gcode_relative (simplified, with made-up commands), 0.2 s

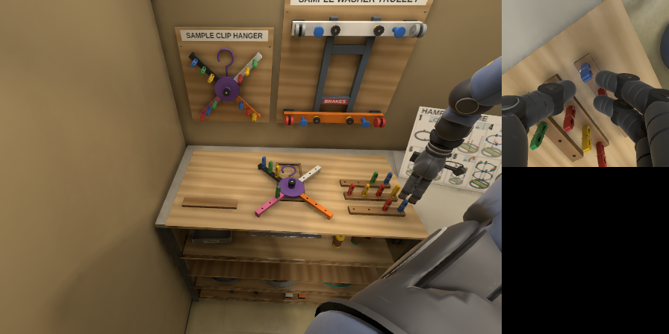R 300 -807 940, -1 1 -100, -31 95 1, 20, tips 0 -22 177, 15 20 178, -15 21 178. Base. Head -32 41. Camera 136 -67 1546, 63 -39 -67, -53 -85 -1

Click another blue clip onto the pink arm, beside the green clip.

G91 G1 X0.5 Y0.4 Z-14.3 A0.0 B0.0 C-0.8 S20.8
